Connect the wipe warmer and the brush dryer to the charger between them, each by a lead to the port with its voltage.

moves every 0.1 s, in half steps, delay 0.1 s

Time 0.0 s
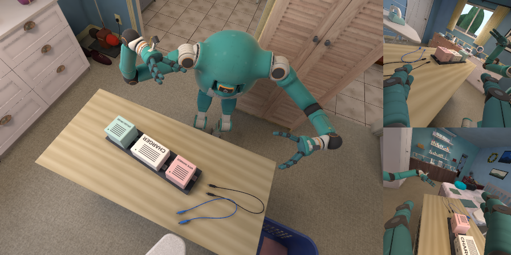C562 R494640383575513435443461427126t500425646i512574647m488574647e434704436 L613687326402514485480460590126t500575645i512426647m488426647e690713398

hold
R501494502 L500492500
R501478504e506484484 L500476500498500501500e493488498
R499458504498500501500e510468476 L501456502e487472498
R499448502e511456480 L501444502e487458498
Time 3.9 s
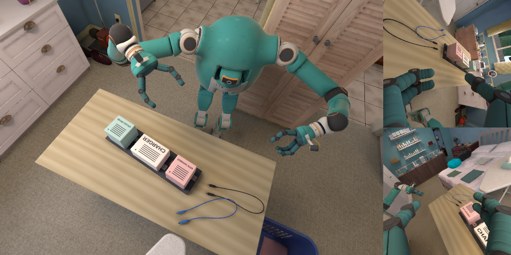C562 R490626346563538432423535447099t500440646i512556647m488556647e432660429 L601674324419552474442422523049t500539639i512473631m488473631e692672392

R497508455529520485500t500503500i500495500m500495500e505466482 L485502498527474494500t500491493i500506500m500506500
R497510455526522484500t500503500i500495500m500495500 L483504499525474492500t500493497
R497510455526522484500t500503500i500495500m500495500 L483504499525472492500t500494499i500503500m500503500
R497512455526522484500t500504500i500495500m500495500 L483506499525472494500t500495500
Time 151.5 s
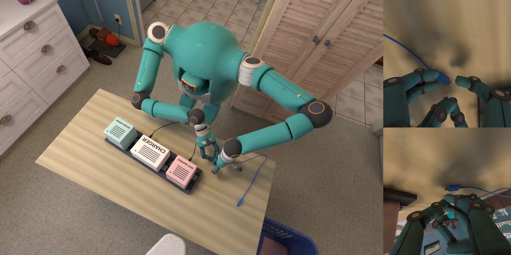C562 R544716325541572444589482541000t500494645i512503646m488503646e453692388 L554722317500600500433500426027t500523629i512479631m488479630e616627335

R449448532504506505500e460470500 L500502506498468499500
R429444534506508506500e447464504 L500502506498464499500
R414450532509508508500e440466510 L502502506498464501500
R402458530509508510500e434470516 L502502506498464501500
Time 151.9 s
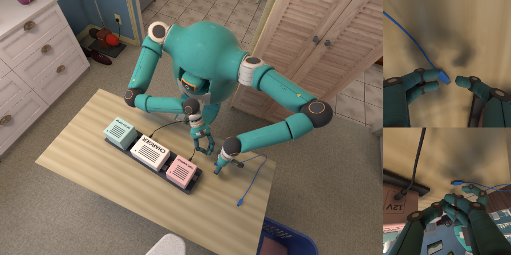C562 R531705332535575444592484537000t500494645i512503646m488503646e442685389 L554722318500600499452499412027t500523629i512479631m488479630e616627335

R399464524507510510500e434472522 L502500506498464501500
R395472519507510510500e431474529 L502500506498464501500
R394478515507508508500e431474535 L502500506498464501500
R391482514507510508500 L502502508498464499500
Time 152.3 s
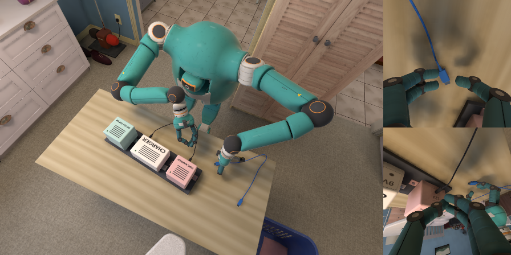C562 R509698337526580446595489530000t500494645i512503646m488503646e427679395 L554722319500600497478497403027t500523629i512479631m488479630e617627335

R391484512507510510500 L500500506496464499500
R392488510507510510500 L500500506496464501500e498496501
R392492510505510509500 L502502506499466502500
R391494506505510509500 L502502506499474502500
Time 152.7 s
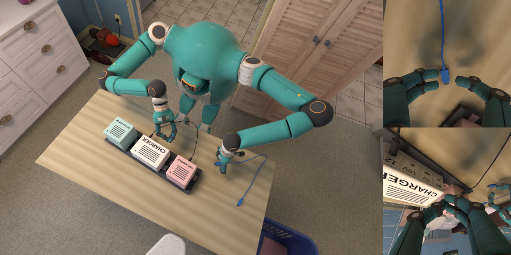C562 R485695340517584449597494522000t500494645i512503646m488503646e414675406 L554723321501600495505495400027t500523629i512479631m488479630e617627335

R392498503505510509500 L502502506500482500500
R404502500504508507500 L501498502500490500500
R422506498504504505500
R450512494501502504500 L500500500
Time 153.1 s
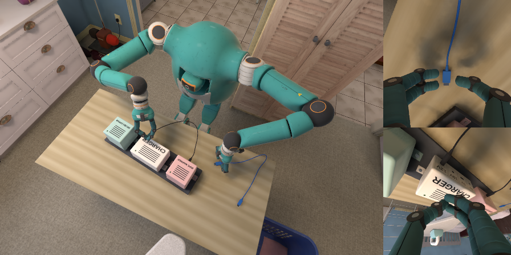C562 R463695341509586451599499516000t500494645i512503646m488503646e406672418 L555723322501600495517495402027t500523629i512479631m488479630e617627335

R478514490
R493512492
hold
hold
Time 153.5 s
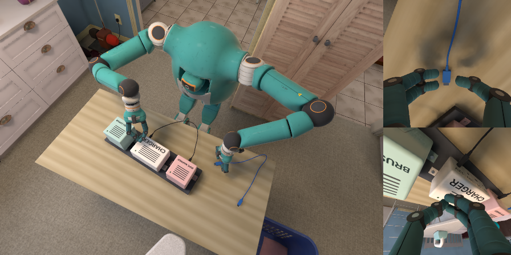C562 R458698339508587451599500516000t500494645i512503646m488503646e405673419 L555723322501600495517495402027t500523629i512479631m488479630e617627335

hold
hold
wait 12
L500508500
L500516500
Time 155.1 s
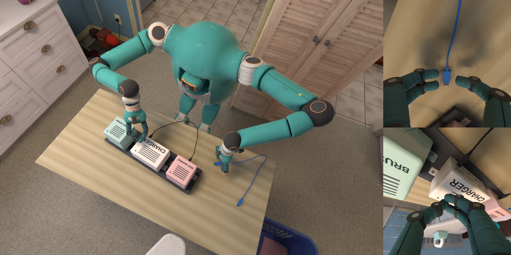C562 R458697339508587451599500516000t500494645i512503646m488503646e405673419 L555723322501600495517495401027t500523629i512479631m488479630e617627335

L500524500
L499530498
L499528498
L500518500e490502495
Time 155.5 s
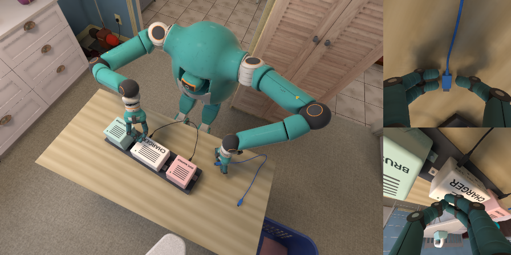C562 R458698339508587451599500516000t500494645i512503646m488503646e405673419 L555729321501600495517495401027t500523629i512479630m488479630e615629333

L500508500
Li500499501m500499501
Li500498502m500498502
hold
hold
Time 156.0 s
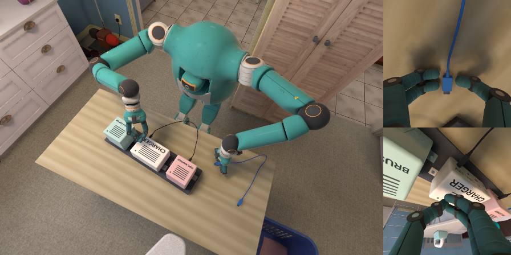C562 R458698340508587451599500516000t500494645i512503646m488503646e405673419 L555729321500600496516496401026t500523629i512479630m488479630e615629333

Lm500498503
Li500497503m500497503
Lt500498500i500499503m500499503
Lt500495500i500503501m500503501
L502502499t500495500i500504501m500504501
L501502498t500496500i500504501m500504501
Lt500497500i500504500m500504500
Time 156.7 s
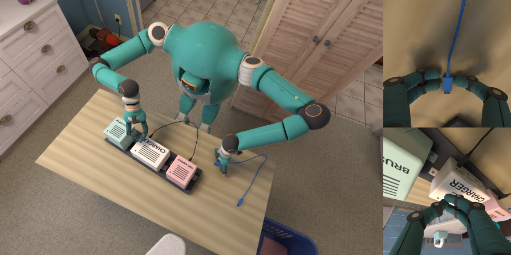C562 R458698340508587451599500516000t500494645i512503646m488503646e405673419 L555729322500600496516496401019t500518629i512482630m488482630e615629333

Lt500497500i500505500m500504500
Lm500504500
Lt500499500i500504501m500500501
L500500500t500502500i500504501
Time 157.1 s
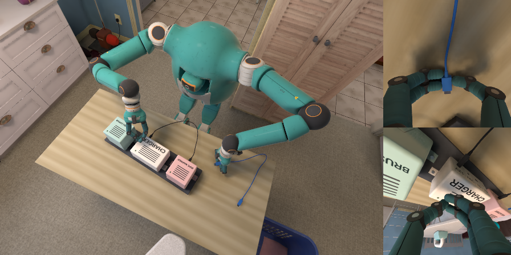C562 R458697340508587450599500516000t500494645i512503646m488503646e405673419 L555729321500600495517495401013t500516630i512487630m488485630e615629333

Li500505501
Li500505500m500499500
Li500505500
Li500506499
Lt500498499i500503499
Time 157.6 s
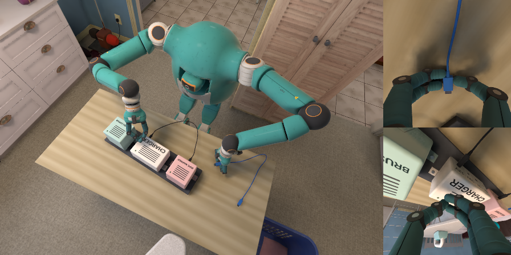C562 R458697340508587451599500516000t500494645i512503646m488503646e405673419 L555729321501600495517495402014t500519630i512491631m488484630e615629333

Lt500496499i500501499m500502500
Lt500494498i500502498m500503499
Lt500493497i500504498m500504499
hold
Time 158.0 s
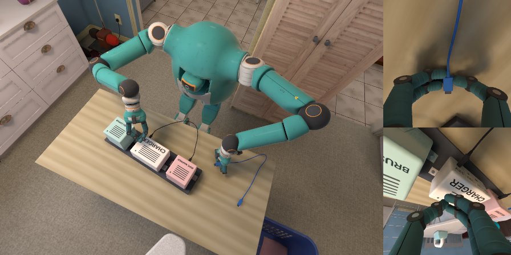C562 R458697339508587451599500516000t500494645i512503646m488503646e405673419 L555729321501600495517495402012t500517630i512491631m488486630e615629333

Lt500494497i500505497m500504498
Li500505498
Lm500503499
hold
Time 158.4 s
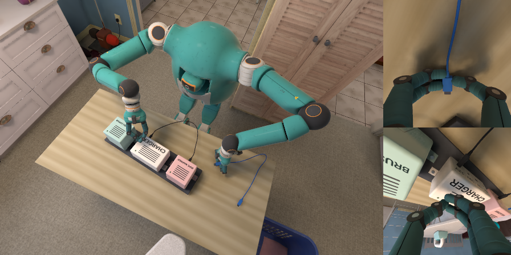C562 R458697339508587451599500516000t500494645i512503646m488503646e405673419 L555729321501600495517495401010t500516629i512491631m488486630e615629333

Lt500495498
Lt500496498i500504498m500502499
hold
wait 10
L500488500
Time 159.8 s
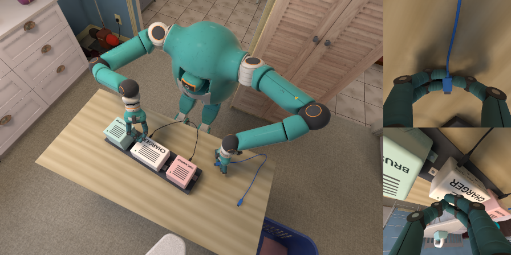C562 R458697339508587451599500516000t500494645i512503646m488503646e405673419 L555729321501600495517495401010t500516629i512491631m488486630e615629333

L500472500
L494456502498500501500
L485446507495498504500
L462440518491492511500
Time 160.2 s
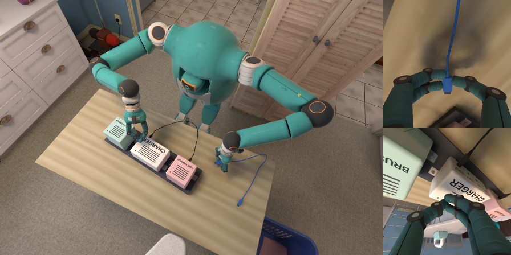C562 R458697339508587451599500516000t500494645i512503646m488503646e405673419 L553720322499600493517494402010t500516629i512491631m488486630e617626336

R500500500 L440438529487486519500e496476507
L427440535484484522500e482472501
L420442539482484524500e472472496
L416448540485482526500e457476490
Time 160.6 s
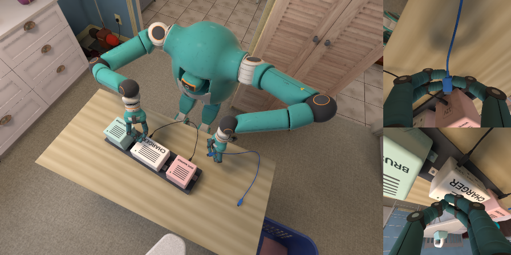C562 R458698339508587451599500516000t500494645i512503646m488503646e405673419 L538707329485597481529486405010t500516629i512491631m488486630e614620336

L415454538488480522500e441472484
L414466539495476518500e416476479
L412478539502472514500e404476479
L414496539511470507500e392484481
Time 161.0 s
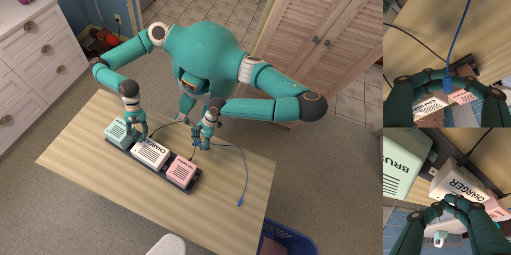C562 R458697339508587451599500516000t500494645i512503646m488503646e405673419 L519699337477593473547487413010t500516629i512491631m488486630e597615332

L417510536515468502500t500495498i500505498m500503499e387494484
L428520530517468495500e394504488
L437528527520470492500t500494497m500504498e404512494
L442532524522470489500i500506497
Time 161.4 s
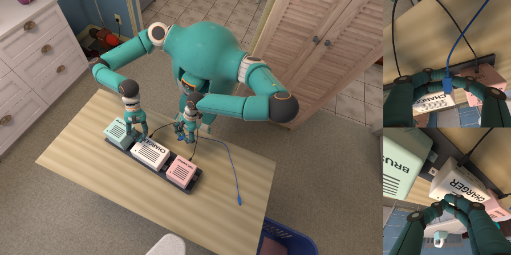C562 R458697339508587451599500516000t500494645i512503646m488503646e405673419 L503703345485597481566495425010t500516629i512491631m488486630e574615330

L444534521521470487500
L444536521519472486500t500495498i500505498m500503499
L447536518515474487500t500496498
L458538506510482491500
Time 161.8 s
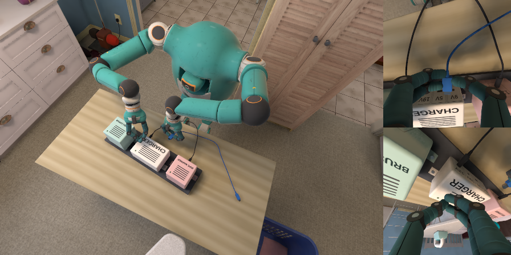C562 R458698339508587451599500516000t500494645i512503646m488503646e405673419 L491711350498600493581497441010t500516629i512491631m488486630e556622331

L472536496505490496500
L481530491502496499500
L489522491
L494512495500500500500
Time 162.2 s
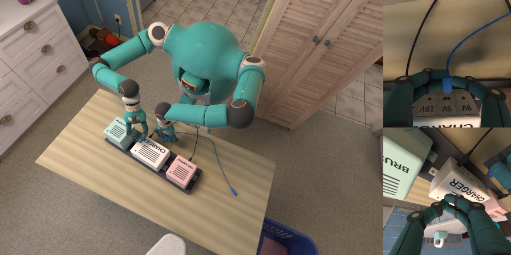C562 R458697339508587451599500516000t500494645i512503646m488503646e405673419 L486717348501600495583497445010t500516629i512491631m488486630e550627331

hold
hold
hold
hold
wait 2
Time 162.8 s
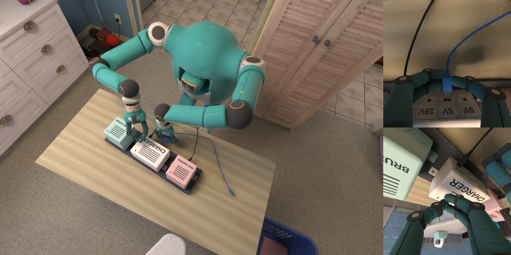C562 R458697339508587451599500516000t500494645i512503646m488503646e405673419 L486718348501600496583497445010t500516629i512491631m488486630e550628331

hold
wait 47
L496502493503500503500t500495498i500505497
L492504486506500506500t500493497i500507496m500505498
L490506482507500508500
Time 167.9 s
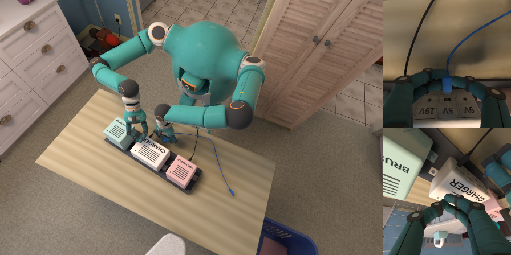C562 R458697339508587451599500516000t500494645i512503646m488503646e405673419 L486718347499600497583499445010t500516629i512491631m488486630e551629330

L491504484505500509500
L493504490
hold
hold
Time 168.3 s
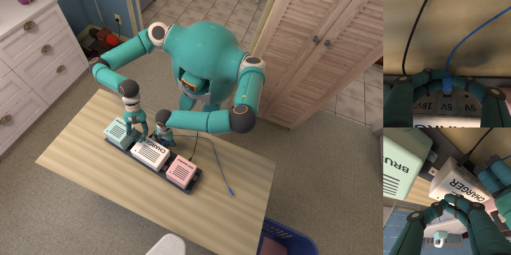C562 R458697339508587451599500516000t500494645i512503646m488503646e405673419 L484719345495600500583504445010t500515629i512491631m488486630e553631329

hold
hold
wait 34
R502494491500498500500 L500498500502500499500
R502490480502494501500
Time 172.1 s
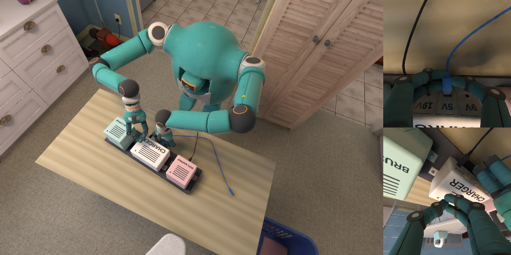C562 R458697339508587451599500516000t500494645i512503646m488503646e405673418 L484719345495600500583504445010t500515629i512491631m488486630e553631329

R503492461505486503500
R503496447506476505500
R502502439508470506500 L502500499502502499500
R504506436508466506500
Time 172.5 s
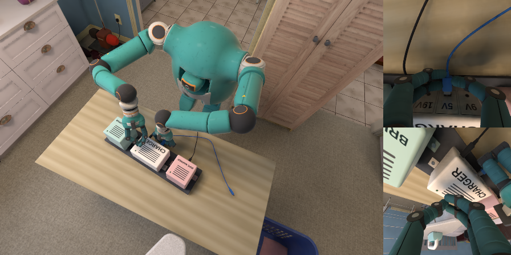C562 R459696330512589455596502529000t500494645i512503646m488503646e410670410 L484719345495600501583505445010t500515629i512491631m488486630e553631329

R506510436506466505500
R506514436506466505500
R504520438506466505500 L500500500499500498500
R505526442503464503500 L499500498
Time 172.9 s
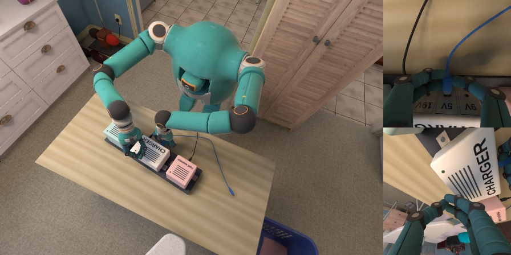C562 R460699316519592465585502553000t500494645i512503646m488503646e418668400 L484719345495600501583505444010t500515629i512491631m488486630e553631329

R507534446502464501500
R508540452502464501500
R509548462502464501500
R510556472502466499500 L499498498
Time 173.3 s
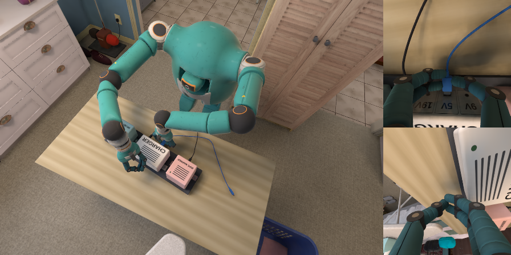C562 R462707305527593474567501574000t500494645i512503646m488503646e429667391 L484719344496600501583504444010t500515629i512491631m488486630e553631329

R508558485500472500500
R507556496500478500500 L498500499
R507546504500488500500
R506530506 L499500498
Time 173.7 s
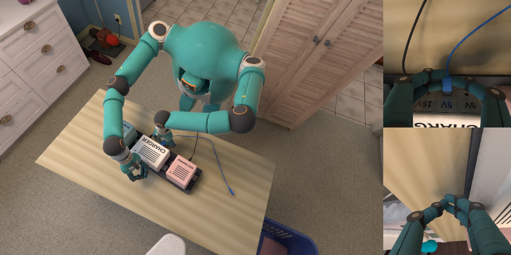C562 R464719303532593481552500585000t500494645i512503646m488503646e434671388 L484719344496600501583504444010t500515629i512491631m488486630e552631329

R501516504
R498504501500500500500
R500500500
hold
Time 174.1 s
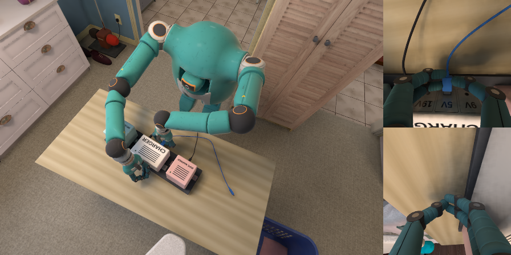C562 R464722304532593481551500586000t500494645i512503646m488503646e434672389 L484719344496600501583504444010t500515629i512491631m488486631e553631329

hold
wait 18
R503500503 L496500495
R504500507 L495498489
R505500509 L492498488t500493496m500506497
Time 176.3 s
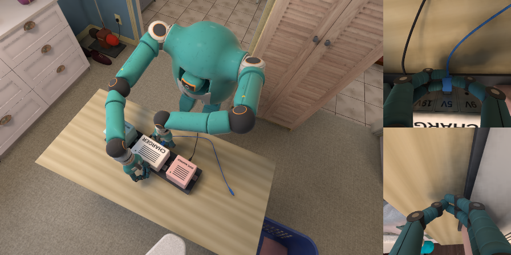C562 R465721304532593481551500586000t500494645i512503646m488503646e433673389 L483719343496600501583504444010t500515629i512491631m488486631e552632329

R504502507 L492498486t500492496i500508496
R507502510 L491498484t500491495i500509495m500507496
R508502512 L490498480
R510502514t500503499i500502500m500501500 L489498478
